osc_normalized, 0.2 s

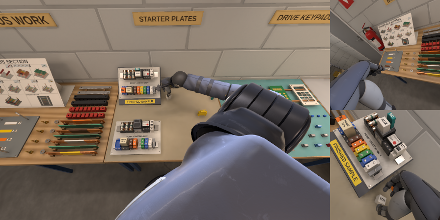R 475 -421 97, 0 1 -100, 96 -29 0, 20, tips 15 22 124, 15 71 126, 6 43 74, -10 40 66, -22 39 60. L 494 358 431, 0 0 -100, -100 0 0, 96, tips 15 12 123, 21 -106 124, 4 -106 125, -13 -107 122, -28 -104 102. Base. Head -44 57. Camera 100 -49 728, 39 -37 -84, -69 -72 0

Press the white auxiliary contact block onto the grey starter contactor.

[0.051, -0.160, -0.144, -0.003, -0.002, 0.054, 0.58, 0.000, 0.000, 0.000, 0.000, 0.000, 0.000, 0.000, 0.000, 0.000, 0.000, 0.000, 0.000, 0.000, 0.000, 0.000, 0.000, 0.000, 0.000, 0.000, 0.000, 0.000, -1.00, 0.000, 0.000, 0.000, 0.000, 0.000, 0.000, 0.000, 0.000, 0.000, 0.000, 0.000, 0.000, 0.000, 0.000, 0.000, 0.000, 0.000, 0.000, 0.000, 0.000]
